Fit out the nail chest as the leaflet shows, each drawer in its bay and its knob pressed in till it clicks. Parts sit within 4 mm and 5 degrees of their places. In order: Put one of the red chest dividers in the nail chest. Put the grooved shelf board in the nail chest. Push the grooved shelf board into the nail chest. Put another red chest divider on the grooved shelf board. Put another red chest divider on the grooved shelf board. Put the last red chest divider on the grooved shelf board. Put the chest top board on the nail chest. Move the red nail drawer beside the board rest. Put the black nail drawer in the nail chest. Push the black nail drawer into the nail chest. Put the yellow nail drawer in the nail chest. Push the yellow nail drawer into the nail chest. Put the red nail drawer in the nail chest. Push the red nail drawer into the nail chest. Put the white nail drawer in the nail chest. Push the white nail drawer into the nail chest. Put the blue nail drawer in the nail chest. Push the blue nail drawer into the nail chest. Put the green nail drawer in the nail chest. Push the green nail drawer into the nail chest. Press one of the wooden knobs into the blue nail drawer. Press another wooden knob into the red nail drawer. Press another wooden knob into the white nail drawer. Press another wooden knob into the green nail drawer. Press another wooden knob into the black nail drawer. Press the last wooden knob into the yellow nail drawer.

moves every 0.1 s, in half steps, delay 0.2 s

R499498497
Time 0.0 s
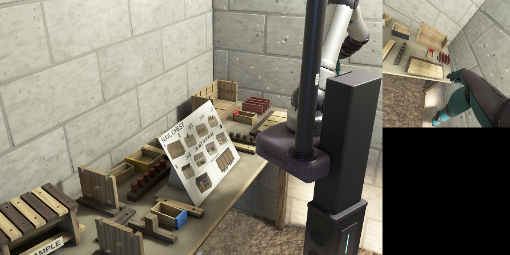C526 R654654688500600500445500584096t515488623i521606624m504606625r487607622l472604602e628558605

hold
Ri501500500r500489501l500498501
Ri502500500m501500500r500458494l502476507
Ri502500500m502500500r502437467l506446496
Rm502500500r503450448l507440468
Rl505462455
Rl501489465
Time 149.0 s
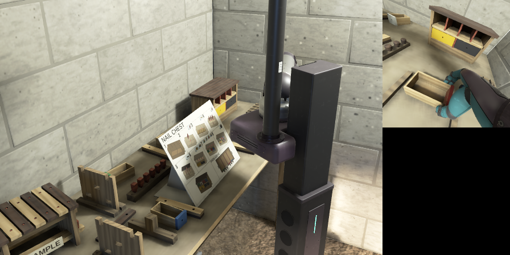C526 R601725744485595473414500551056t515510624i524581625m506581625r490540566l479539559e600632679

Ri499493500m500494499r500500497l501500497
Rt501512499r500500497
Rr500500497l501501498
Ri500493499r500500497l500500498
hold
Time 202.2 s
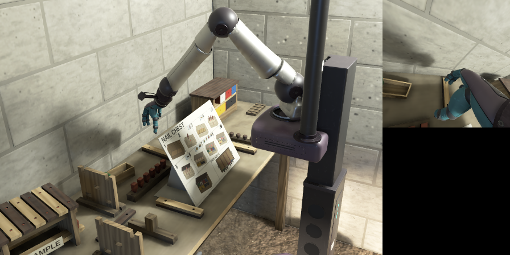C526 R451686638489599494449500586075t515501625i524592626m506592626r490540566l479539559e525571589

R383582413506472494500
R390576417504472493500
R401570426503476494500e448602518
R418556440503480497500e459588518
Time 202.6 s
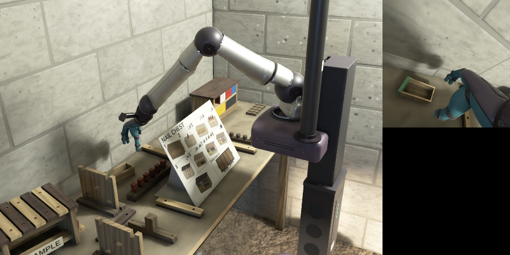C526 R431700625494600496436500577075t515501625i524592626m506592626r490540566l479539559e513586588

R438542454501484499500e469574514
R462524473e482548507
Re491526503
R496502496
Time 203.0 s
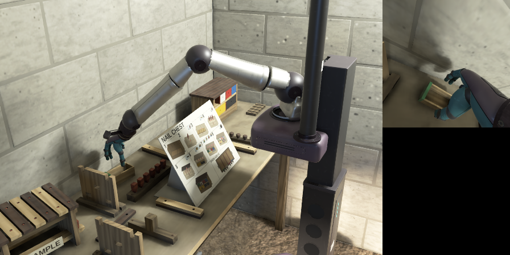C526 R416710614498600497427500569075t515501625i524592626m506592626r490540566l479539559e506600591

hold
hold
hold
hold
R503498503
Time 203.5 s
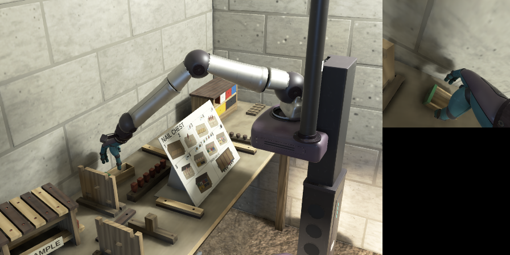C526 R413712612498600497426500567075t515501625i524592626m506592626r490540566l479539559e505603591

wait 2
R504516504
R504534504
R503552506
R503556503501500501500
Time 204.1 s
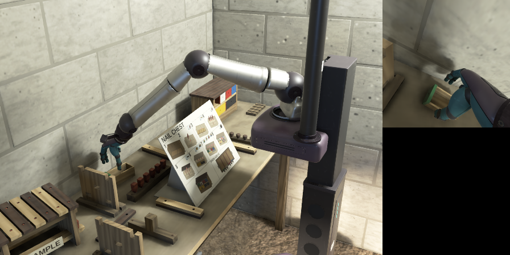C526 R414713613498600497426500567075t515501625i524592626m506592626r490540566l479539559e505604591

R503554503
R504546501
R503530500
R503516500500500500500
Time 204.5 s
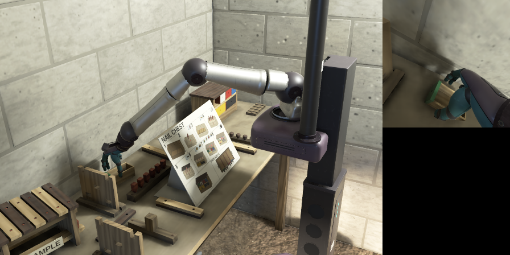C526 R414722613498600497426500567075t515501625i524592626m506592626r490540566l479539559e503611590

R503504500
Rt500504500i500496500m500496500
hold
Rt500504500m500495500
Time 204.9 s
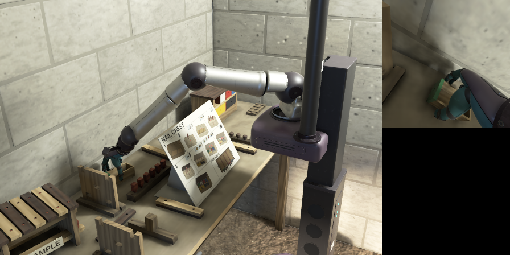C526 R414725613498600498426500567075t515501625i524592626m506592626r490540566l479539559e503614590

Rt500504500i500496500m500495500
Rt500504500i500496500m500495500
Rt500504500i500496500m500495500
Rt500504500i500496500m500495500
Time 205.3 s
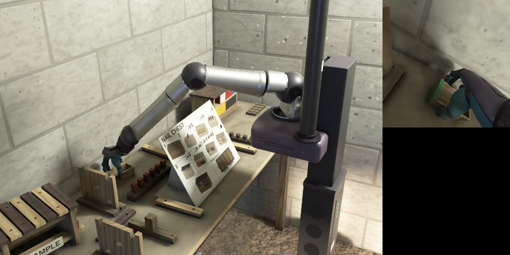C526 R414725613498600498426500567066t515506625i524587626m506587626r490540566l479539559e503614590

Rt500504500i500496500m500495500
Rt500504500i500495500m500494500
Rt500499500i500495500m500500499
Ri500499500
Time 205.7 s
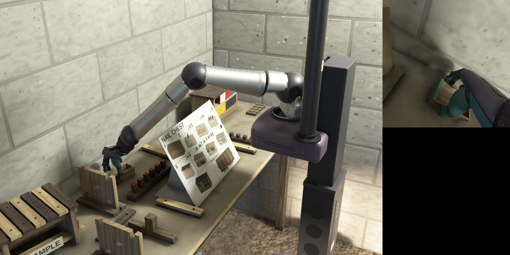C526 R414725613498600498426500567056t515510625i524582626m506581626r490540566l479539559e503614590

Rt500505500i499499500m500497499
Rt501511499i499498499m500494499r500500498l500501498
Rt501513499i499495499m500493499r500500497l501500497
Rl501501497
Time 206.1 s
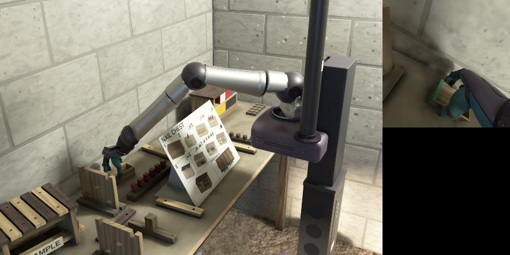C526 R414725613498600498426500567055t515510625i524580626m506580625r490540566l479539559e503614590

Rt500512499i500494500m500492499r500500497l501501498
Rr500500497l501500498
Rl500500498
Rr500500497l500500498
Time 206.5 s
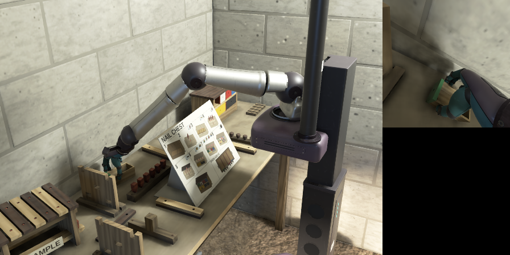C526 R414725613498600498426500567053t515511624i524580625m506579625r490541562l479540556e503614590

hold
Rr500501497l500501498
R503482500
R503456500
R513422510500496500500r499501499l500501499
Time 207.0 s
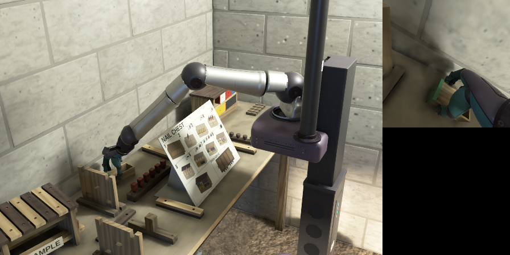C526 R414725613498600498426500567053t515511624i524579626m506579625r490541558l479540553e503614590

R535394527503488500500
R561380550506480497500
R584380568507472496500r500501499l500500499
R600384581507466496500
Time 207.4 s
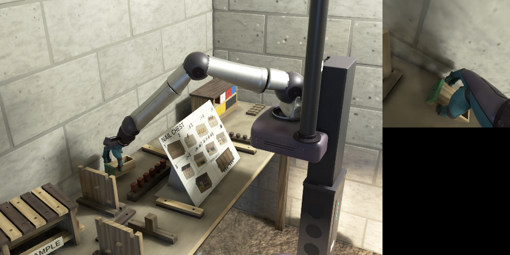C526 R416713615498600498424499565053t515511624i524579626m506579625r490542557l478542552e505605590

R608388587507462496500
R613390588509462497500
R613390588509462497500
R613390588510462496500
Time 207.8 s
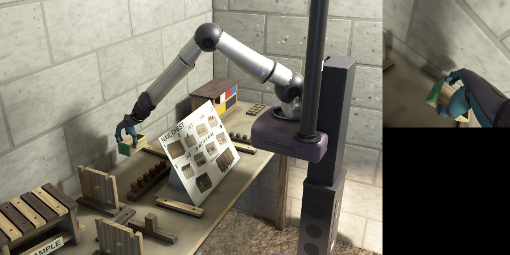C526 R431695628500600502413499550053t515511624i524579626m506579625r490543556l478542551e515583598

R613390588509460494500
R610390588509460494500e655428648
R607392588509462497500e661446631
R606398584509464497500e659460607
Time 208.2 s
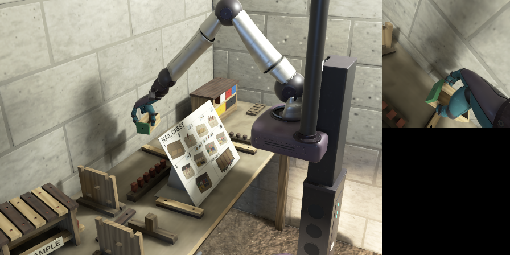C526 R449678642501600507405499530053t515511624i524579626m506579625r490543556l478542551e534565616

R608410584509464497500e658474591
R616424585509462497500e654486579
R628448593507460499500e652500572
R638470597507460501500e654514570
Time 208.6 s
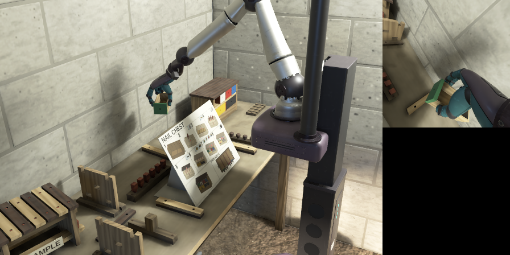C526 R466662656501599513401499510053t515511624i524579626m506579625r490543556l478542551e559557634

R647488600506460503500e658532574
R648496601507458504500
R651500601507458504500t499512499
R651500601510458504500
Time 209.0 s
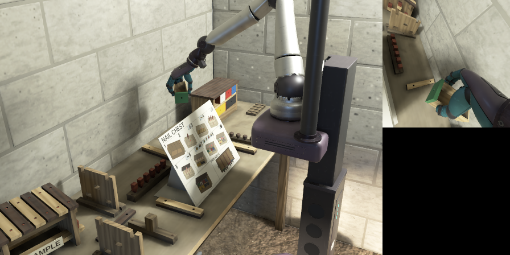C526 R488658671497598517401500488053t515511624i524579626m506579625r490543556l478542551e584557645

R651502601510460504500
R652502600510460504500
R651504598508460503500
R652504600508460503500
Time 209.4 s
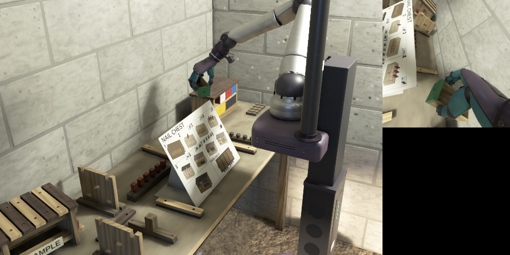C526 R512658688491597521406498465053t515511624i524579626m506579626r490543556l478542551e610568655

R649506600508460503500
R647516600508458503500
R631546595508456503500
R611582590510456504500
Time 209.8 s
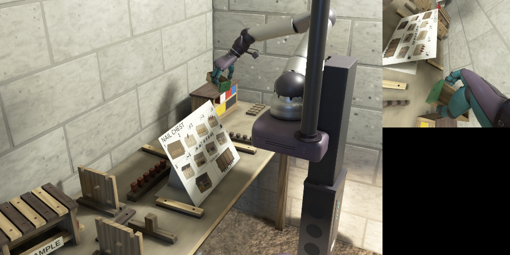C526 R536659704483596523416499445053t515511624i524579626m506579626r490543556l478542551e630582657

R587620582508458506500
R565642574507460504500
R538646564507462504500
R515638555506468503500
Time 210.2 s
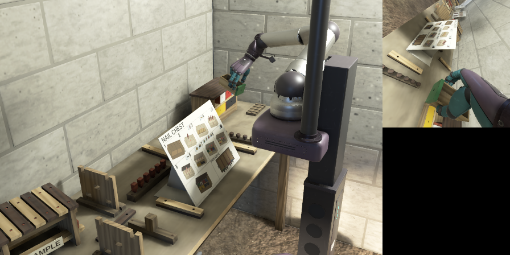C526 R554672719475594523432499427053t515511624i524579626m506579626r490543556l478542551e637598663

R497614542506474503500
R490588530504482501500
R491552517
hold
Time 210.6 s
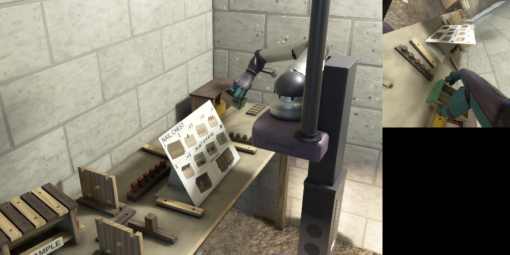C526 R556693728469593520446500416053t515511624i524579626m506579626r490543556l478542551e631616672

hold
R500498497500500500500
hold
hold
hold
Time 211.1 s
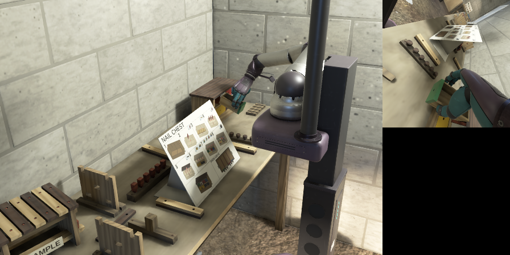C526 R556698729468593520448500414053t515511624i524579626m506579626r490543556l478542551e628620675

hold
R500498497t501512499m500492498
R499498496
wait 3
R494498494496506496500
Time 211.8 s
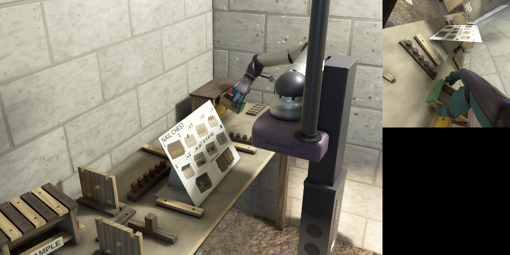C526 R555698729468593519448500414053t515511624i524579626m506579625r490543556l478542551e628620675

R489498491492512489500
R482500487486518480500
R477500486483522477500
R477500486483522477500e467486513
R480500489487518482500e472490511
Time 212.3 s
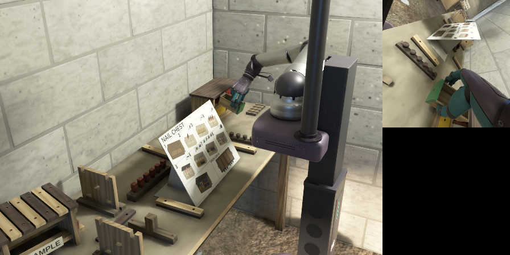C526 R554698728474595517444500417053t515511624i524579626m506579625r490543556l478542551e626619676

R483500497492512489500e476498510
R483498503e477504511
R482498507
R482500507
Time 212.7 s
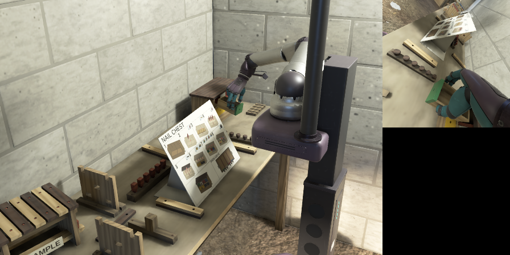C526 R551699727486598511436500423053t515511624i524579626m506579625r490543556l478542551e621617678

R484500504499500499500
R487502501497500497500
R490500496497500494500
R492498494497500494500
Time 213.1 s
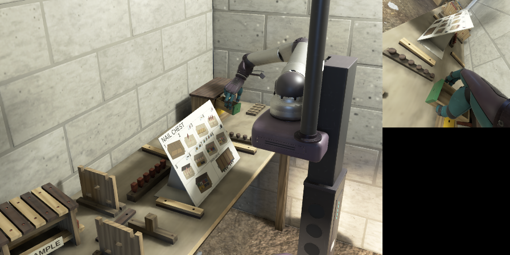C526 R548699728487599511435499424053t515511624i524579626m506579625r490543556l478542551e618618679

R493496496497496494500
R494494500496490496500
R499494507496482496500
R501494516496476496500t498513499
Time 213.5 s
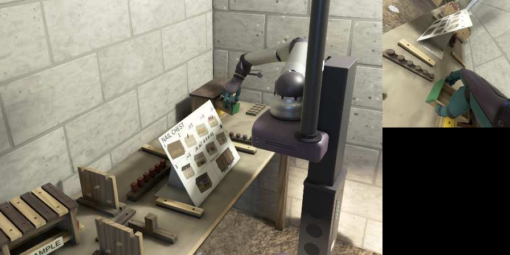C526 R547699728489599509435500424053t516510624i524579626m506579625r490543556l478542551e615618680

R501494518497476494500
R500492520497478494500
R494492517497484494500t496513499i500496499
R487492515497492494500
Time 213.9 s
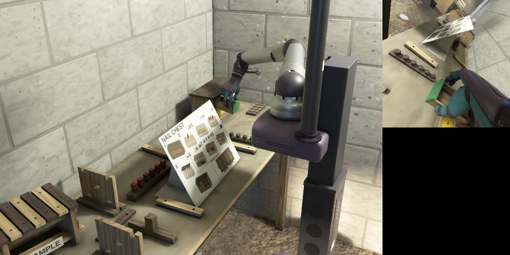C526 R547699730491599505442499418053t517510625i524579626m506578625r490543556l478542551e608620682

R474492517497496494500
R463490522497498494500
R456488524500500500500
R456488524506500509500
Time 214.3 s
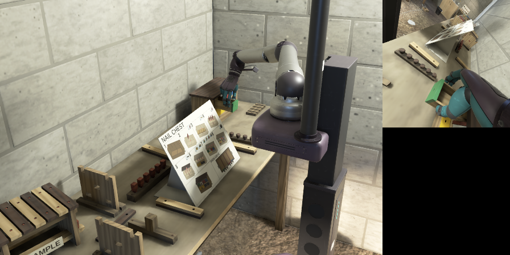C526 R545698733494600503449499414053t515510624i524579625m506578625r490543556l478542551e600622684

R462492518511500520500
R472494514515500527500
R479498510517500528500
R486498506515500527500
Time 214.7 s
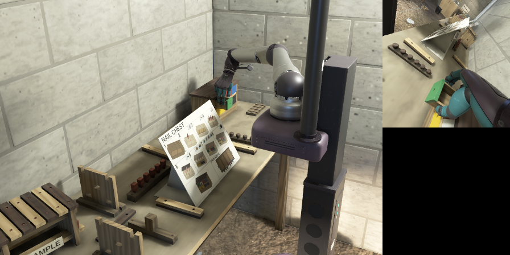C526 R538697738492600504449500414053t515510624i524579625m506578625r490543556l478542551e592625685

R490498501
R494496500506500511500
Rt500513499i500497500
hold
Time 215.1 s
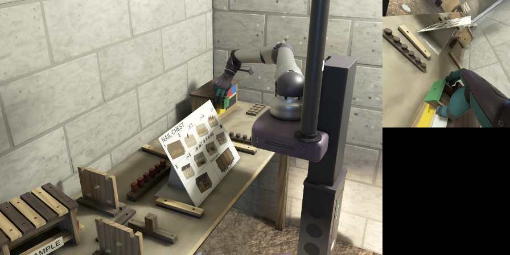C526 R535697740478597513449499414053t514510624i524579625m506578625r490543556l478542551e598625684

hold
Rt500510499i500497500m500495498
Rt500503500i500499500m500498500
Rt500499500i500501500m500501500
Rt500497500i500503500m500503500
Rt500496500i500506500m500505500
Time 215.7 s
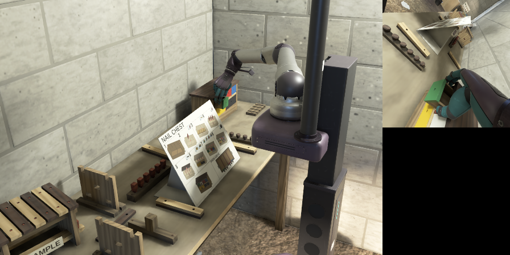C526 R534696740476596513449499414054t514509624i524579625m506578625r490543556l478542551e599625684

Rt500490500i500512500m500513500r500500503l500499504
Rt500494500m500511500r500499504l500499503
Rt500498500m500507500r500498507l501498506
R504498496r500499504l501499503
